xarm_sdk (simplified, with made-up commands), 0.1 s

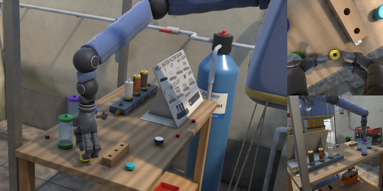R 692 224 34, 0 0 -100, -80 60 0, 40, tips 0 -32 159, 15 31 160, -15 30 160. Base. Camera -21 1427 798, 36 -87 -35, -91 -41 8
arm.set_servo_cartesian([692.0, 224.2, 33.7, 179.9, 0.0, -126.8])
arm.set_gripper_position(223)
arm.move_thumb(0.0, -31.9, 158.8)
arm.move_index(15.2, 30.7, 160.2)
arm.move_middle(-15.2, 30.4, 160.4)
base.move(0.0, 0.0, 0.0)

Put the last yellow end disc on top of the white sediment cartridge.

arm.set_servo_cartesian([691.8, 223.2, 29.0, 180.1, 0.4, -126.7])
arm.move_thumb(0.0, -32.3, 158.9)
arm.move_index(15.2, 30.5, 160.1)
arm.move_middle(-15.2, 30.5, 160.3)
